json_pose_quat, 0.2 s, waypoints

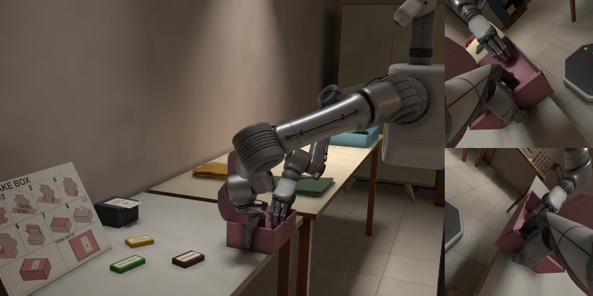R 463 -83 817, 12 1 -99, 3 100 1, 31, tips 16 32 133, 25 78 135, 7 79 135, -11 76 131. L 497 118 800, 5 3 -100, 9 100 3, 52, tips 13 -17 134, 25 -85 136, 7 -85 135, -11 -86 131. Base. Camera -40 1653 1429, 38 -90 -19, -92 -40 2
{"right": {"position": [0.463, -0.083, 0.817], "rotation": [0.061, 0.017, 0.998, 0.004], "gripper": 0.031, "thumb": [0.016, 0.032, 0.133], "index": [0.025, 0.078, 0.135], "middle": [0.007, 0.079, 0.135], "ring": [-0.011, 0.076, 0.131]}, "left": {"position": [0.497, 0.118, 0.800], "rotation": [0.024, 0.045, 0.999, 0.015], "gripper": 0.052, "thumb": [0.013, -0.017, 0.134], "index": [0.025, -0.085, 0.136], "middle": [0.007, -0.085, 0.135], "ring": [-0.011, -0.086, 0.131]}, "base": [0.000, 0.000, 0.000]}

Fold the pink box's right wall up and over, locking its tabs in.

{"right": {"position": [0.462, -0.085, 0.817], "rotation": [0.065, 0.017, 0.998, -0.001], "gripper": 0.023, "thumb": [0.016, 0.036, 0.132], "index": [0.025, 0.073, 0.134], "middle": [0.007, 0.076, 0.134], "ring": [-0.011, 0.074, 0.131]}, "left": {"position": [0.496, 0.124, 0.786], "rotation": [0.027, 0.046, 0.998, 0.036], "gripper": 0.049, "thumb": [0.013, -0.019, 0.133], "index": [0.025, -0.082, 0.136], "middle": [0.006, -0.085, 0.135], "ring": [-0.011, -0.087, 0.131]}}
